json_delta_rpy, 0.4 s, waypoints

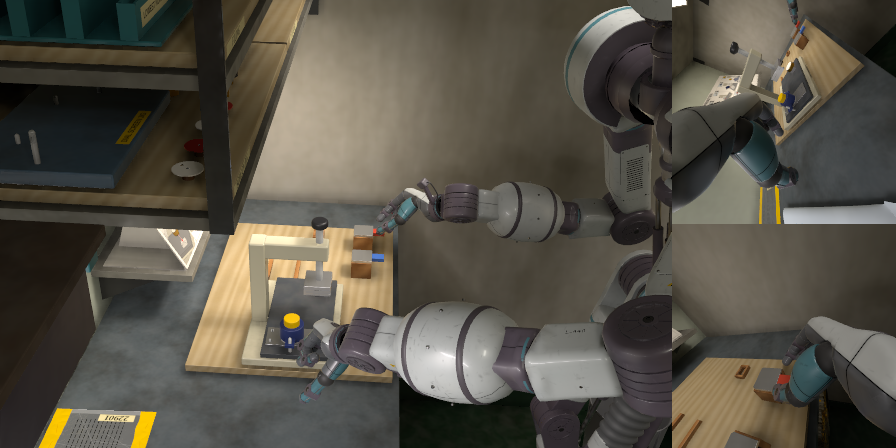R 432 -472 97, 73 -17 -67, -23 -97 0, 23, tips 21 28 153, 22 88 155, 9 54 93. L 717 135 151, 49 -12 -86, 6 99 -10, 43, tips 21 -15 153, 21 -102 155, 8 -55 93. Base. Camera 864 1218 1137, -15 -84 -52, -99 17 2

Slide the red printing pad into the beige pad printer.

{"right": {"position": {"x": 0.2, "y": -0.4, "z": -24.6}, "rotation": {"roll": 0.0, "pitch": 0.0, "yaw": -0.5}, "grip": 0.12, "thumb": {"thumb_x": 0.0, "thumb_y": 4.3, "thumb_z": 0.0}, "index": {"index_x": 1.0, "index_y": -7.7, "index_z": 0.0}, "middle": {"middle_x": -0.1, "middle_y": 0.1, "middle_z": 0.4}}, "left": {"position": {"x": 0.2, "y": 0.0, "z": 0.0}, "thumb": {"thumb_x": 0.3, "thumb_y": 0.0, "thumb_z": 0.0}, "index": {"index_x": 0.0, "index_y": -0.2, "index_z": 0.0}, "middle": {"middle_x": 0.0, "middle_y": 0.0, "middle_z": 0.1}}, "base": {"forward": 0.1, "left": -0.2, "turn_left": 0.0}}
